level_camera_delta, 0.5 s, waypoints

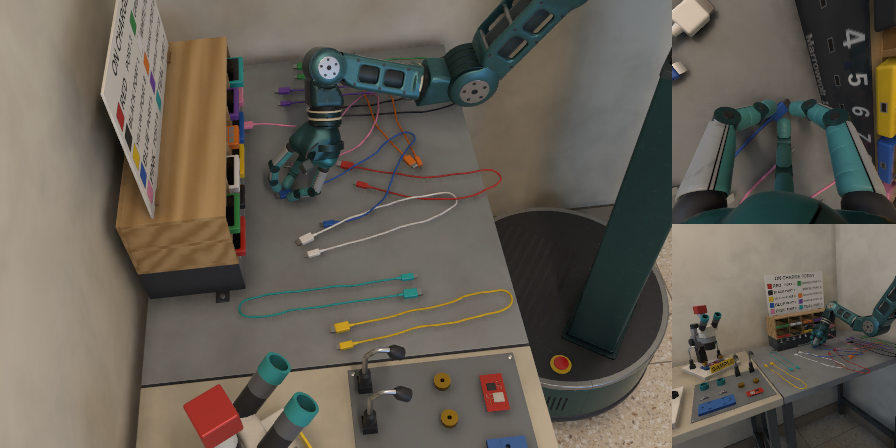R -157 1036 917, -56 82 -15, -62 -29 73, 16, tips 0 -19 153, 14 8 153, -13 7 153. Base. Camera 1058, -5 78 62, 100 6 0

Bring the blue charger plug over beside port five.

R506503502507502472498t500500500i500500499m502499499 B500500500
